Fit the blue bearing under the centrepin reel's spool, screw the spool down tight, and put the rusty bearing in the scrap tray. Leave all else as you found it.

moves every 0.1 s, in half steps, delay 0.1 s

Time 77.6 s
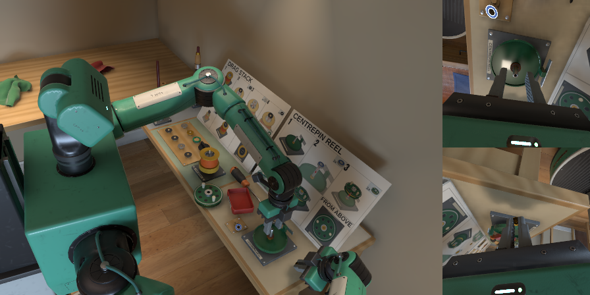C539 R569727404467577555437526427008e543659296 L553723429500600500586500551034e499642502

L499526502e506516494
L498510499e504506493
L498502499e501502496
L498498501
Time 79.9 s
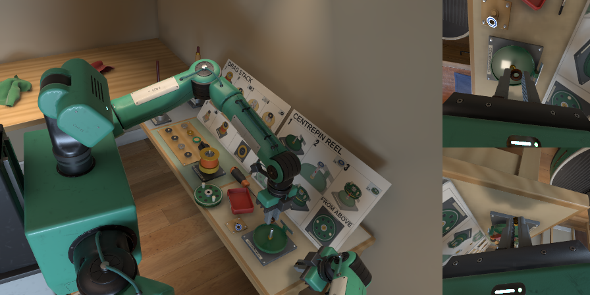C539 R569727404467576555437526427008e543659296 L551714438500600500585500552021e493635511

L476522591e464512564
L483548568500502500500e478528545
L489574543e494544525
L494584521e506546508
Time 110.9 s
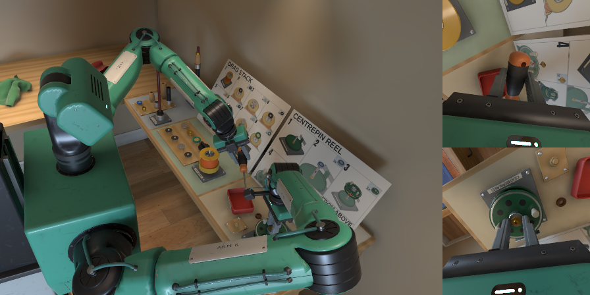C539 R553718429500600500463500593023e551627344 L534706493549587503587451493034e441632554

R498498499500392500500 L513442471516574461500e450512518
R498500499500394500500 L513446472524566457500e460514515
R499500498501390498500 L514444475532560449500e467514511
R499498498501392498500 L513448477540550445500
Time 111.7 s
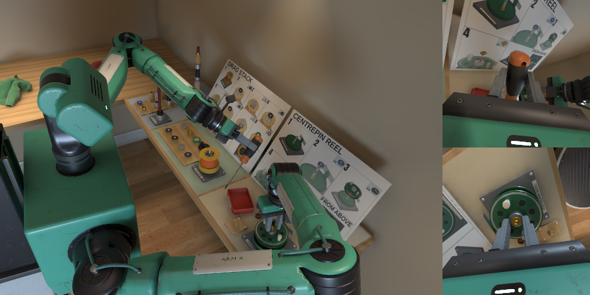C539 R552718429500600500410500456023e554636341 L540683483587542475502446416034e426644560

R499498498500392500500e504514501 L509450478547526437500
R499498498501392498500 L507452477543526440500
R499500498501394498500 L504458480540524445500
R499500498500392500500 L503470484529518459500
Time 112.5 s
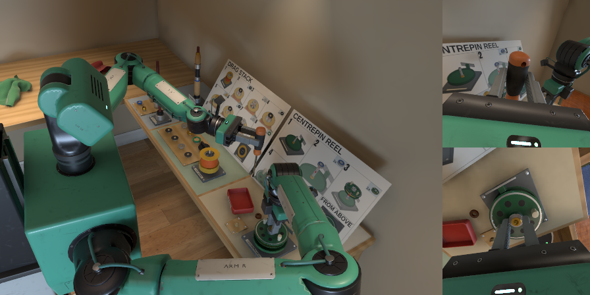C539 R552718429500600500543500410023e555642339 L542670477592500460460500408034e424659562

R499498498501392498500
R499500498501392498500
R499500498500400500477e501508502
R499498498500442500500
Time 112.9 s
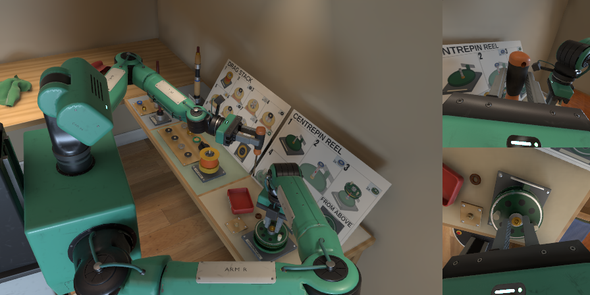C539 R552718429500600500590500457023e555644338 L543670477592500460460500408034e424659562

R499494498500488500500
hold
hold
R499498498500502500500
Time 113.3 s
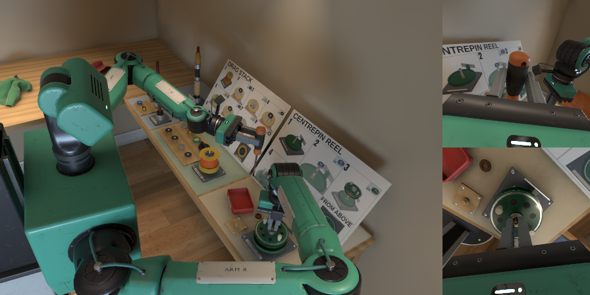C539 R553718429500600500598500479008e555643338 L543670477592500460460500408034e424659562

hold
hold
hold
R499498498500546500500
R499498498500592500500 L499496498
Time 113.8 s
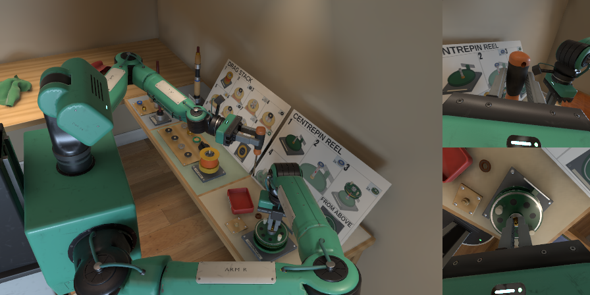C539 R553718429500600500597500476008e555643339 L542670477592500460460500408034e424659562

R499498498500614500500
R499498498500614500500e498488506
R499498498500614500500
R499498498500614500500
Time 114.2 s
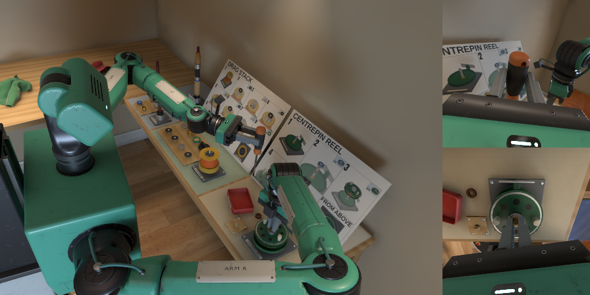C539 R553718429500600500550500413008e555641339 L543670477592500460460500408034e424659562

R499498498502614501500e498490506
R499498498502614501500
R499498498502616501500e497484503
R499498498502616501500
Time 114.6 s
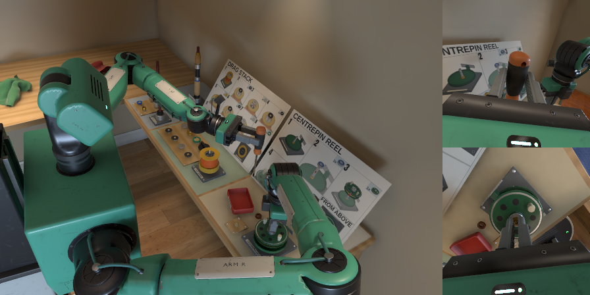C539 R553718429500600500480500402008e554639340 L542670477592500460460500408034e424659562

R499498498500616500500
R499498498499616502500e498486508
R499498498502614501500
R499498498502616501500
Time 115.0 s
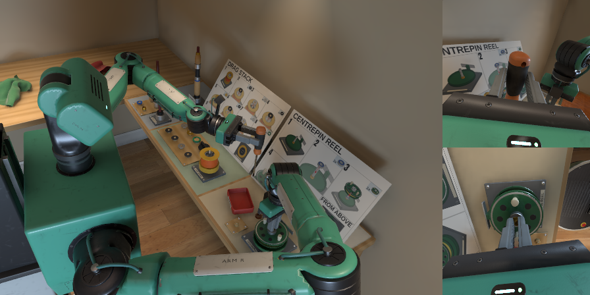C539 R553718429500600500410500457008e553635341 L543670477592500460460500408034e424659562

R499498498500614500500e496482507
R499498498500616500500
R499498498500614500500
R499498498502614501500e495482509
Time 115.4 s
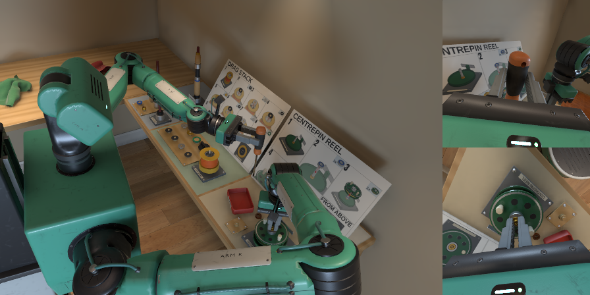C539 R553718429500600500407500537008e552632342 L542670477592500460460500408034e424659562

R499498498502614501500
R499498498500616500500
R499498498499616502500e493480515
R499498498501614502500
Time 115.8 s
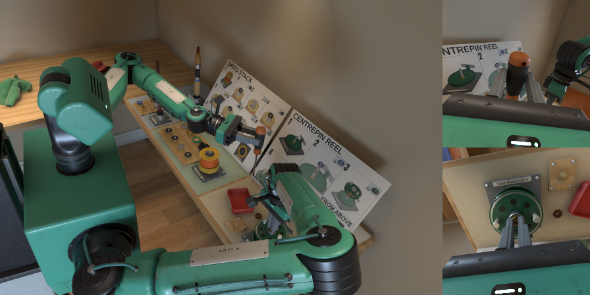C539 R552718429500600500464500593008e551627344 L543670477592500460460500408034e424659562

R499498498502614501500
R499498498500616500500e491476516
R499498498500614500500
R499498498500614500500
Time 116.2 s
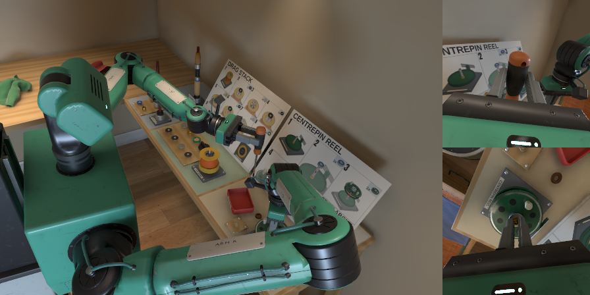C539 R552718429500600500544500590008e549622346 L543670477592500460460500408034e424659562

R499498498500614500500e488472519
R499498498501608502515
R499498498502570501500
R499498496500526500500
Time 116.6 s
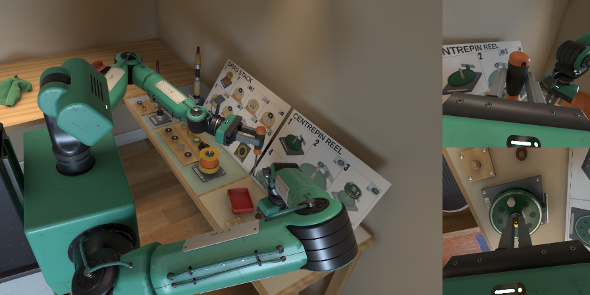C539 R552718429500600500592500540012e547617348 L542670477592500460460500408034e424659562

hold
hold
R500498500500500500500
hold
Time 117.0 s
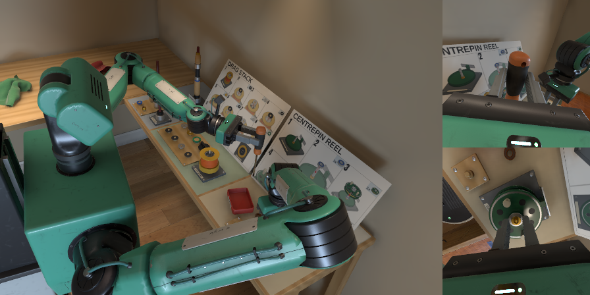C539 R553718429500600500596500529023e547617349 L543670477592500460460500408034e424659562

hold
hold
R497498497500456500500
R497498497501414498500
R499500498501394498500
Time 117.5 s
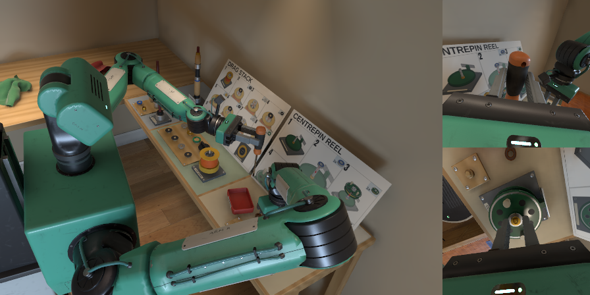C539 R552718429500600500588500547023e548619347 L542670477592500460460500408034e424659562

R499500498500392500500e511526491
R499498498498390499500
R498498499499390498500 L499498498499502498500
R499500498501392498500
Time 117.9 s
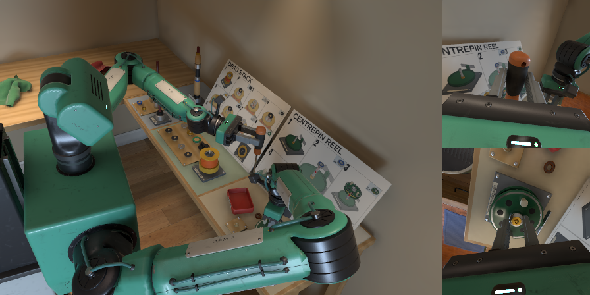C539 R552718429500600500539500592023e549623346 L543670477592500460460500408034e424659562

R499500498500392500500 L499498498500500500500
R499498498500392500500e508522494
R499498498498392499500
R498498499501392498500
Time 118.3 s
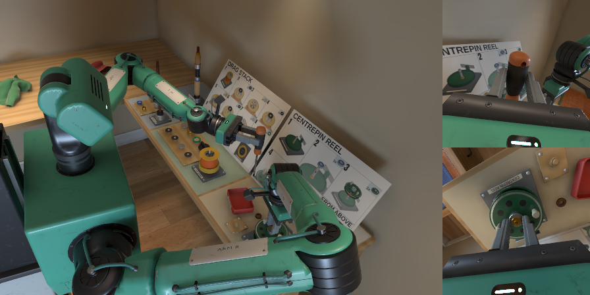C539 R552718429500600500454500589023e552629343 L543670477591500459459500409034e424660562

R498500499501392498500
R499498498500392500500e506520495
R501498498498394499500
R499498498500392500500
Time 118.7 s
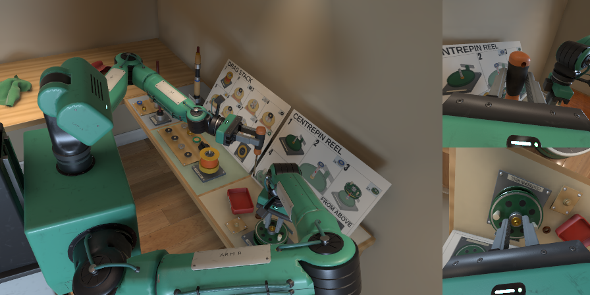C539 R553718429500600500405500531023e553633342 L543670477591500459459500409034e424660562

R499500498500392500500e505518497
R499498498501392498500
R498498499501392498500
R498498499500392500500
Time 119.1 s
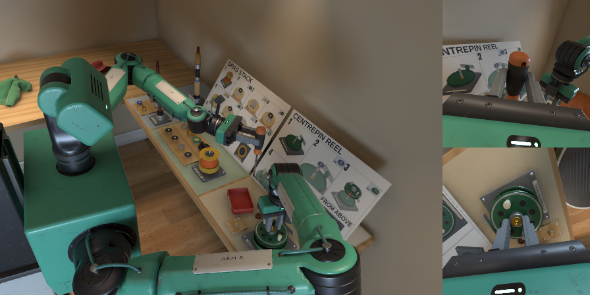C539 R553718429500600500406500465023e553635341 L543670477591500459459500409034e424660562

R498498499498392499500e504514501
R499500498498392499500
R499498498501390498500
R499498498500392500500e502514499
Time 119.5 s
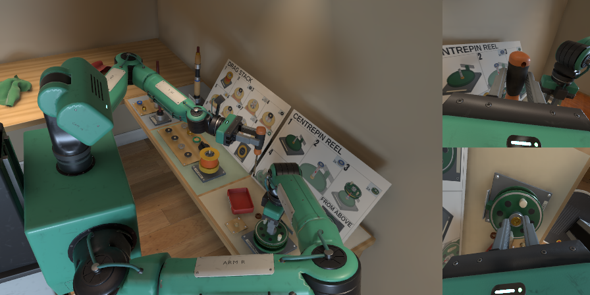C539 R553718429500600500467500405023e554640339 L543670477591500459459500409034e424660562

R499498498500392500500
R498498499500390500500
R499500498501392498500e502512501
R499500498501392498500
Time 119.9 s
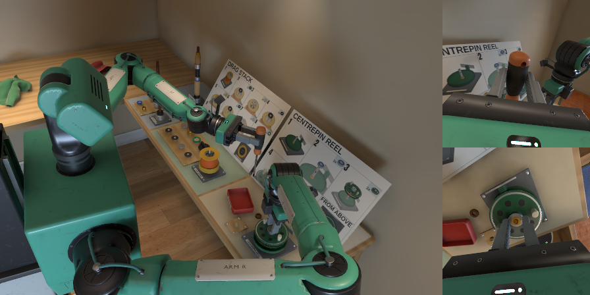C539 R553718429500600500534500406023e555642339 L543670477591500459459500409034e424660562

R498498499499392498500
R498498499498392499500e503510505
R499498498498400499477
R499498498500442500500
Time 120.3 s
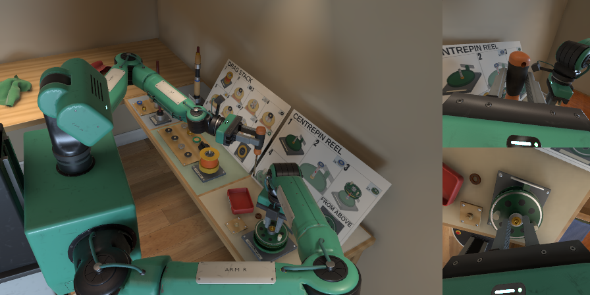C539 R553718429500600500590500457023e555643339 L543670477591500459459500409034e424660562

R499500498500488500500
R498498499500508500500
hold
hold
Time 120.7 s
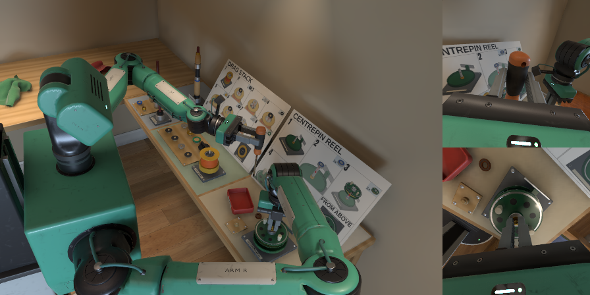C539 R553718429500600500598500478008e555644339 L543670477591500459459500409034e424660562

hold
hold
R499500498502546501500
R499500498502592501500e499494504
R499500498502612501500
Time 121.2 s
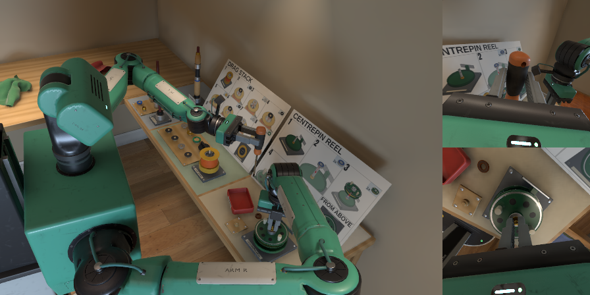C539 R553718429500600500594500467008e555644338 L543670477591500459459500409034e424660562

R499500498500614500500
R499500498500614500500e498488506
R499500498499614502500
R499500498502614501500
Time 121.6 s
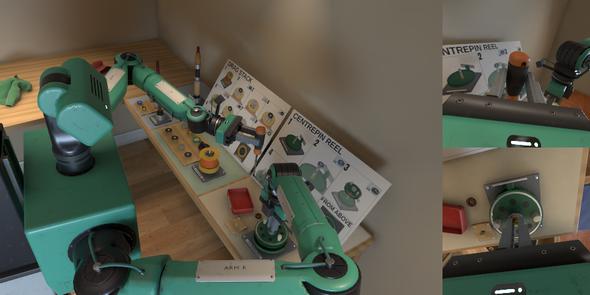C539 R552718429500600500532500405008e555641339 L543670477591500459459500409034e424660562

R499500498502616501500e498490506
R499500498502614501500
R499500496499616502500
R499500496499614502500e498486508
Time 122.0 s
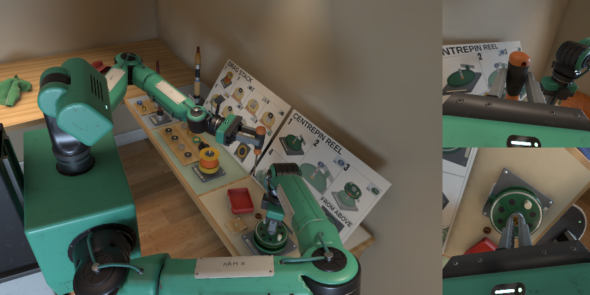C539 R552718429500600501461501408008e554639340 L543670477591500459459500409034e424660562

R499500496500616500500
R499500496500616500500
R499500496500614500500e496484505
R499498496499614502500
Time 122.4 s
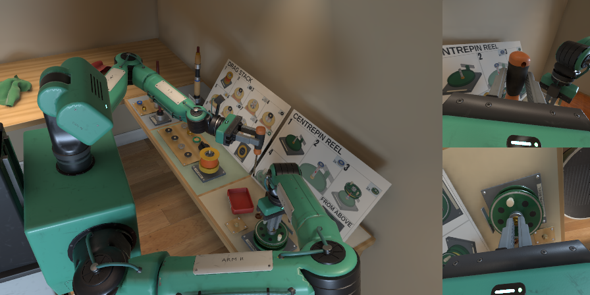C539 R552718429500600500403500476008e553635341 L542670477591500459459500409034e424660562

R497498495500614500500
R497498495500616500500e495482509
R497498495500616500500
R497498495499616502500
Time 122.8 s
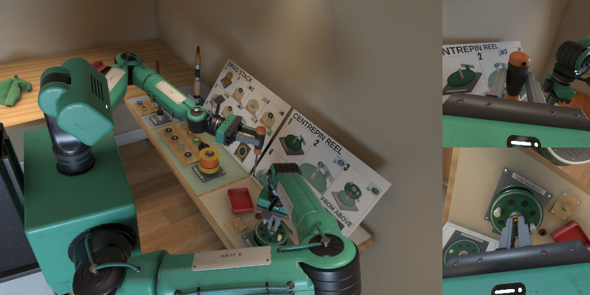C539 R553718429500600501416500555008e552631342 L543670477591500459459500409034e424660562

R497498495501614502500e495480511
R497498495501614502500
R497498497500614500500
R497498497499614502500
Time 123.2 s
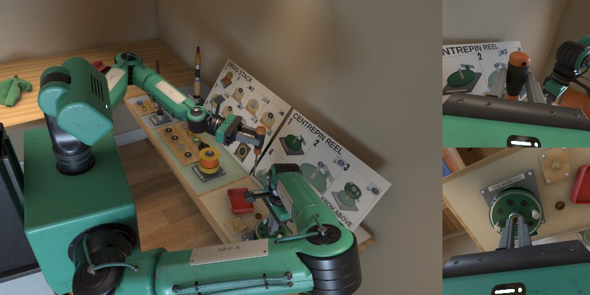C539 R553719429500600501483499599008e551627344 L543670477591500459459500409034e424660562

R497498497499616502500e491478516
R497498497501614502500
R497498497500614500500
R499498498500614500500
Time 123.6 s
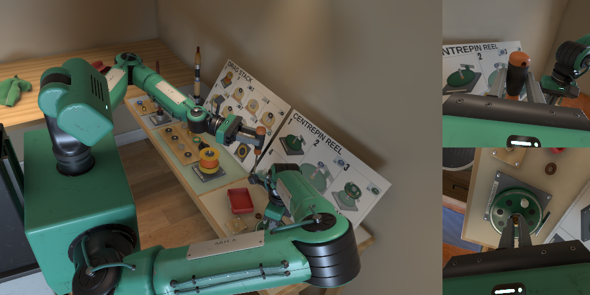C539 R553719429500600501553500585008e549623345 L543670477591500459459500409034e424660562

R499498498499606502515e490474520
R499498498502570501500
R499498498500528500500
hold
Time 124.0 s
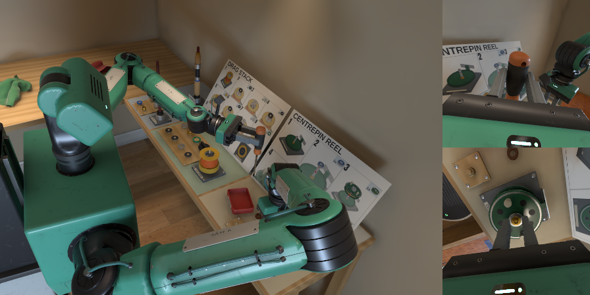C539 R552718429500600500595500531023e547618348 L542670477591500459459500409034e424660562

hold
hold
R498498499500456500500
R499498498501412498500
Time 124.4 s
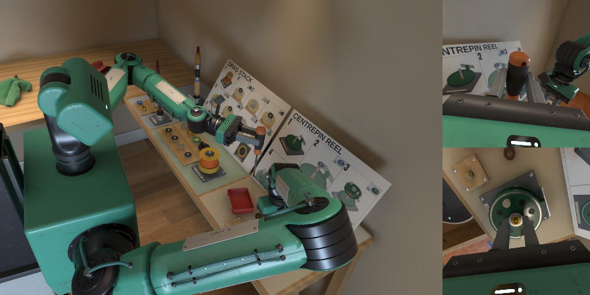C539 R552719429500600500596500528023e547617348 L543670477591500459459500409034e424660562

R499500498501392498500
R499500498501392498500
R498500499498392499500e511526493
R499498498498392499500
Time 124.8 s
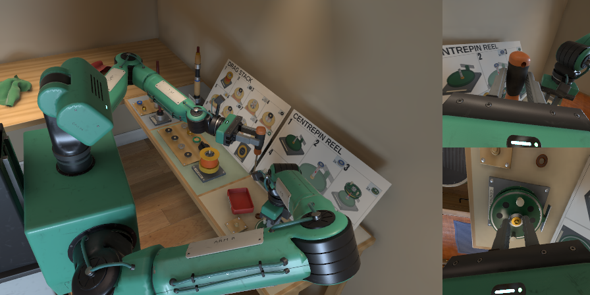C539 R552719429500600501548499588023e550624345 L543670477591500459459500409034e424660562

R498498499500392500500
R499498498501392498500e507520492
R499500498501392498500
R499498498499392498500
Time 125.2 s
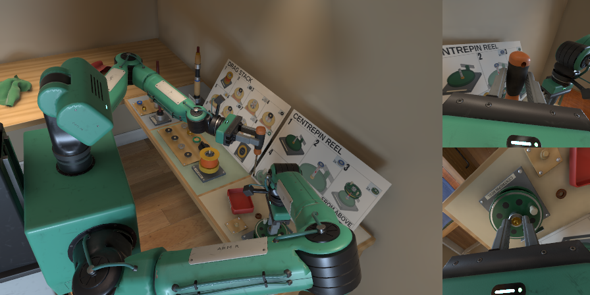C539 R552719429500600500472500596023e551628343 L543670477591500459459500409034e424660562

R499498498498392499500
R498498499500392500500e506518495
R498498499500392500500
R499498498501392498500
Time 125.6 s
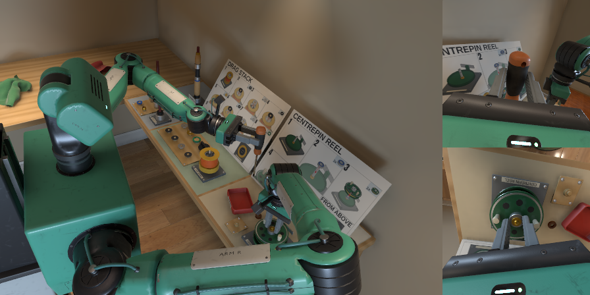C539 R553719429500600500413500549023e553632342 L543670477591500459459500409034e424660562

R499500498501392498500
R499500498498392499500e505518497
R498498499498392499500
R498498499498390499500
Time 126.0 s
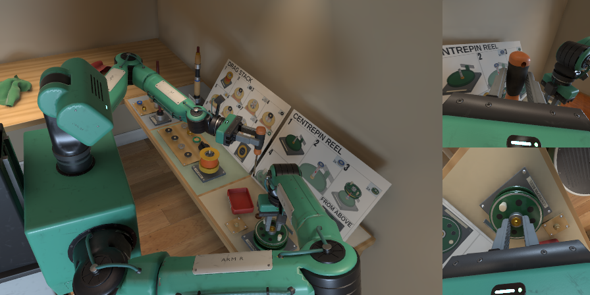C539 R553719429500600500403500474023e554636341 L543670477591500459459500409034e424660562

R499498498500392500500e503514497
R499500498500392500500
R499498498501392498500
R499498498501392498500e503514497
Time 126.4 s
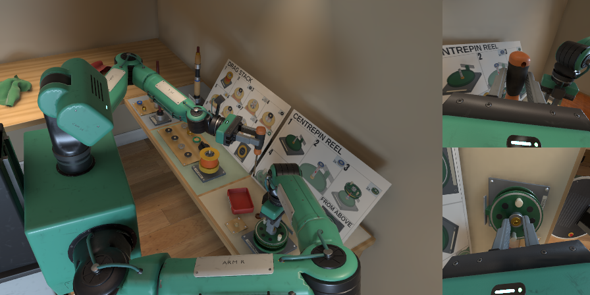C539 R552719429500600500450500414023e554639339 L543670477591500459459500409034e424660562

R499498498500392500500
R498498499498392499500
R498500499498392499500e503512503
R499500498501392498500
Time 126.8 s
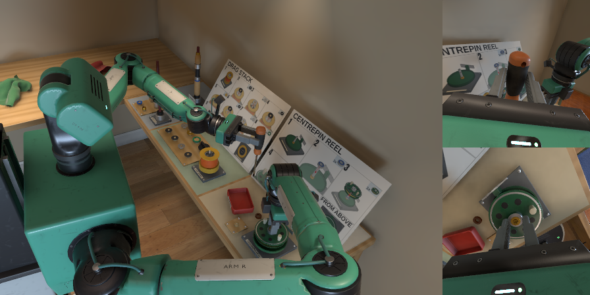C539 R552718429500600500525500403023e555641339 L543670477591500459459500409034e424660562

R499498498501392498500
R499498498500392500500e502510501
R498498499498392499500
R498498499499400498477
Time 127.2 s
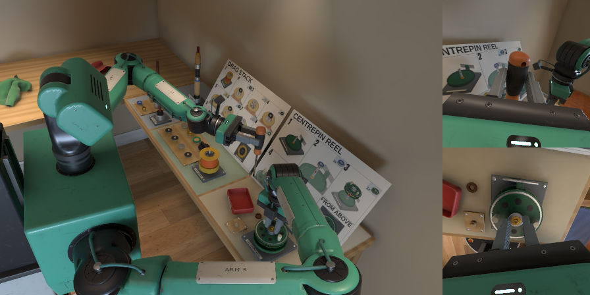C539 R553719429500600500586501448023e555643338 L543670477591500459459500409034e424660562

R498500499501442498500
R499498498500488500500
R498498499500506500500
hold
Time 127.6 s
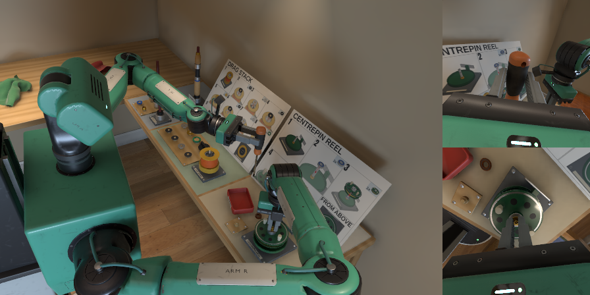C539 R553719429500600500598500479008e555644338 L543670477591500459459500409034e424660562

hold
hold
hold
R498498499502548501500
R498498499502594501500e499492504
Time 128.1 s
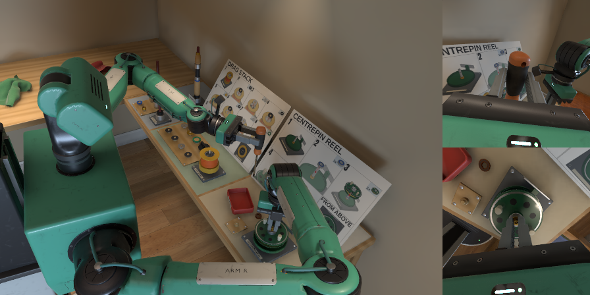C539 R553719429500600500595500467008e555644338 L543670477591500459459500409034e424660562

R498500499502614501500
R499500498499612502500e498488506
R499498498501614502500
R499498498502614501500
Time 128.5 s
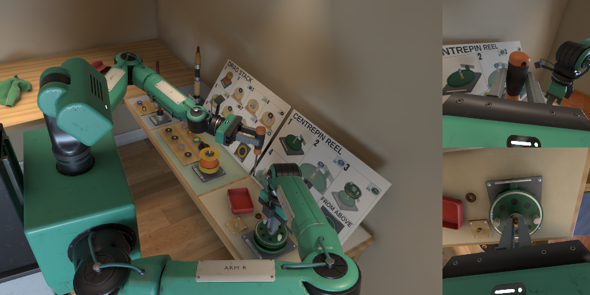C539 R552719429500600500550500413008e555642339 L543670477591500459459500409034e424660562

R499500498502614501500e498490506
R499500498500616500500
R499500498499616502500
R499498498501614502500e498490508
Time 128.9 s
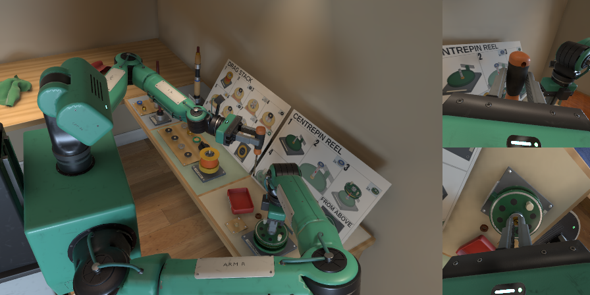C539 R552719429500600500460500408008e554639340 L542670477591500459459500409034e424660562

R499498496502614501500
R499500496500616500500
R499500496500614500500e498486508
R499500496500614500500
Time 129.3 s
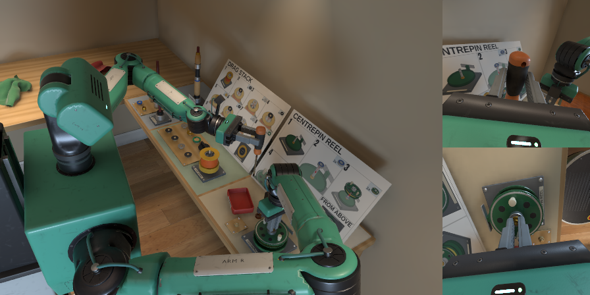C539 R552719429500600501406500466008e554636340 L542670477591500459459500409034e424660562

R499500496500616500500
R499498496499614502500e495482509
R497498495499616502500
R497498495500614500500
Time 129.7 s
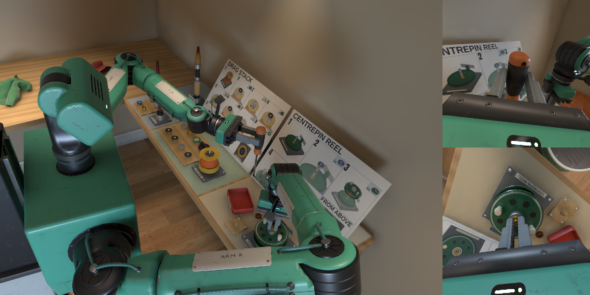C539 R553719429500600500411500546008e553632342 L543670477591500459459500409034e424660562

R497498495500614500500
R497498495501616502500e495482511
R497498495501616502500
R497498497499614502500
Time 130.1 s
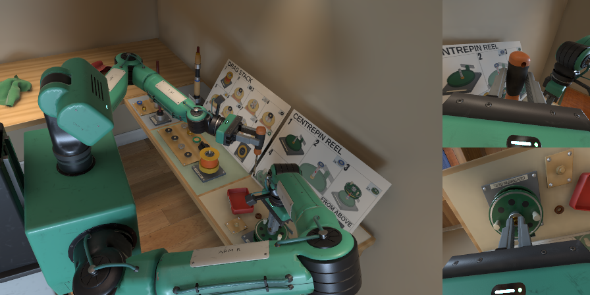C539 R553719429500600501475499597008e551628343 L543670477591500459459500409034e424660562

R497498497499614502500
R497498497499614502500e491474516
R497498497500614500500
R497498497500614500500
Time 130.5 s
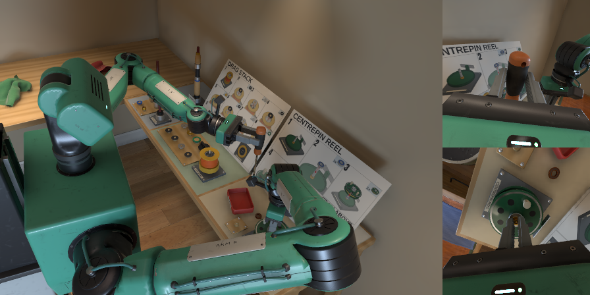C539 R553719429500600500553499585008e549623345 L543670477591500459459500409034e424660562

R499498498501614502500
R499498498501608502515
R499498498500568500500
R498498499500526500500
